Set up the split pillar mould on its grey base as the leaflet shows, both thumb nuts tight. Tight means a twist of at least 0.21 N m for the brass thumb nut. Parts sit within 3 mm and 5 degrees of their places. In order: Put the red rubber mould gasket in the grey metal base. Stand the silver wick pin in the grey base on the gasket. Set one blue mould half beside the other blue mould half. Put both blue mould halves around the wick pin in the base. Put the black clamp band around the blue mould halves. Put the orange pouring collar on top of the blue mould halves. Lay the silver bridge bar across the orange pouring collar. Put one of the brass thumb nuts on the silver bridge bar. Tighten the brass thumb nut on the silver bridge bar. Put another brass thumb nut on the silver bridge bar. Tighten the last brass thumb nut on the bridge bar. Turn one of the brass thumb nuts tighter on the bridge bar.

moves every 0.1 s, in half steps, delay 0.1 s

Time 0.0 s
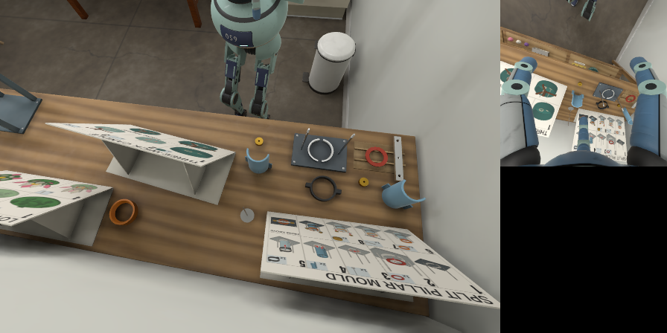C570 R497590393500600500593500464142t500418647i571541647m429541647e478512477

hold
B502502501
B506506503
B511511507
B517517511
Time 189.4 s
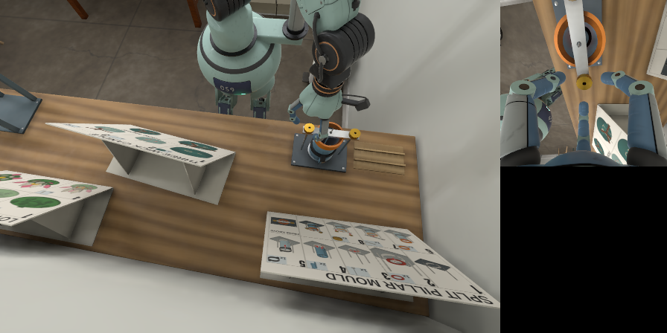C570 R536635332500600499428500431065t500459647i534520647m465520647e492519386

R512442570
R509456560
R507472540
R504486520
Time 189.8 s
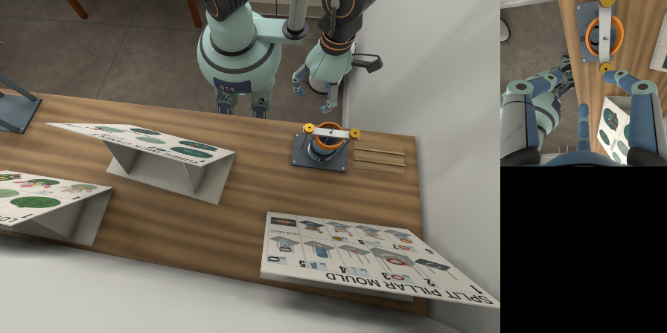C570 R538622345500600499429500430069t500457647i537521646m463522647e484515398

hold
hold
hold
hold
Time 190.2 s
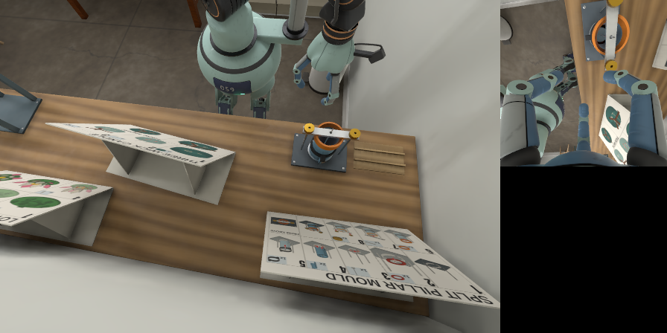C570 R539620347500600500429500430069t500457647i537521646m463522647e483514399

hold
hold
hold
hold
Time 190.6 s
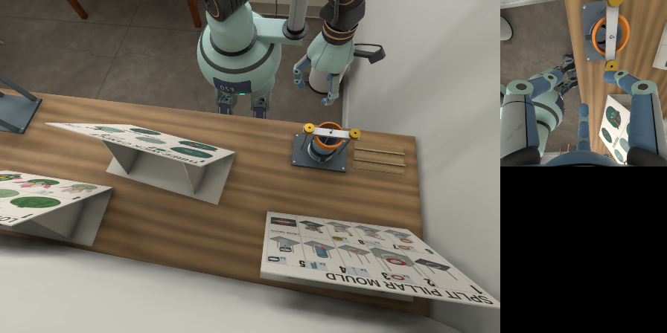C570 R539620347500600500429500430069t500457647i537521646m463522647e483514399

hold
hold
hold
hold
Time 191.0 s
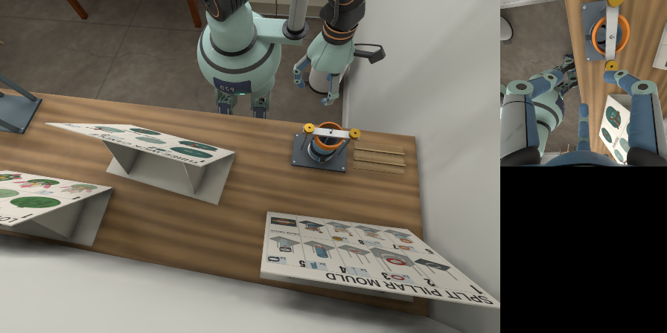C570 R539620347500600500429500430069t500457647i537521646m463522647e483514399

done
